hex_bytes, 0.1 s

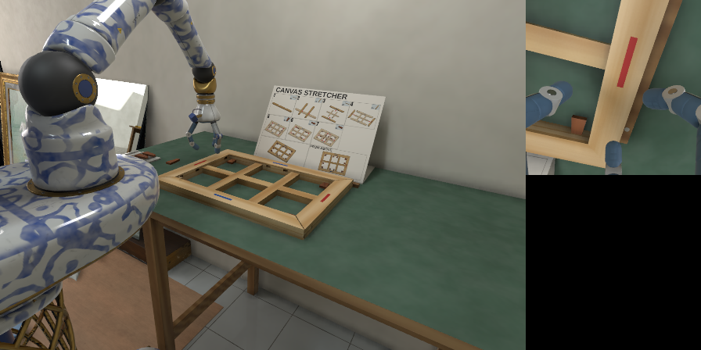R -177 327 1042, 3 100 -3, -67 5 74, 74, tips 0 -52 147, 34 20 142, -37 22 145. Base. Camera 404, 1 38 92, 100 -3 0

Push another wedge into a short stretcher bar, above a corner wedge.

8608387FC7F881BA4B9D88008347DD7DA7EA7E782F7E87D4800800800
